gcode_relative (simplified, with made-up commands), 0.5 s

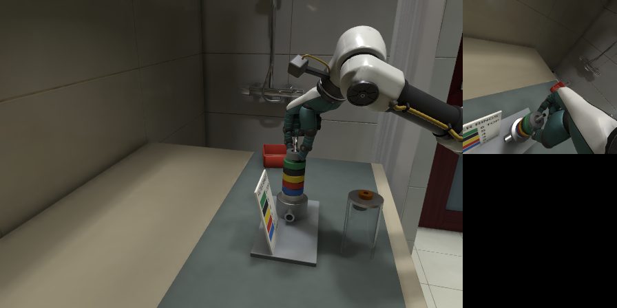R 576 -294 167, 12 5 -99, 36 -93 0, 16, tips 14 24 124, 15 67 125, 6 44 65, -10 41 58, -21 40 53. Base. Camera 718 346 410, -2 -93 -37, -100 2 -1

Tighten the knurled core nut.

G91 G1 X0.1 Y0.2 Z0.2 A-0.1 B0.0 C-41.2 S1.3
M100 (middle) 0.0 1.0 -0.4
